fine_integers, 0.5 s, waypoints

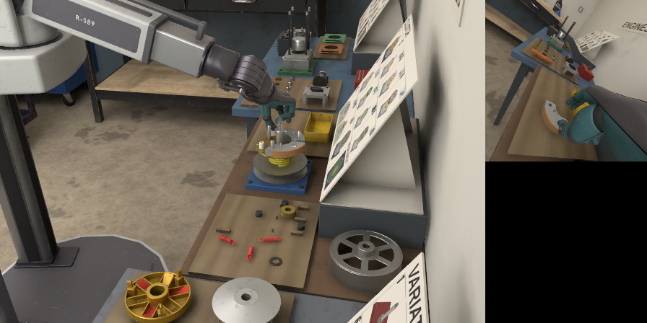R 640 -14 62, 6 8 -99, 57 81 10, 39, tips 17 46 119, 21 99 120, 4 99 123, -9 26 81, -17 28 72. Base. Camera 576 -1231 660, -2 87 -50, 100 0 -4
64048,-1417,6192,9345,29619,1477,3875,1657,4554,11896,2128,9940,12038,423,9918,12276,-855,2649,8053,-1682,2803,7170,0,0,0

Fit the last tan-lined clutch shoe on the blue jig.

63322,-1009,5030,11618,28728,1483,3934,1656,4480,11944,2075,9894,12032,420,9897,12278,-863,2586,7834,-1593,2866,7326,-2,1,0
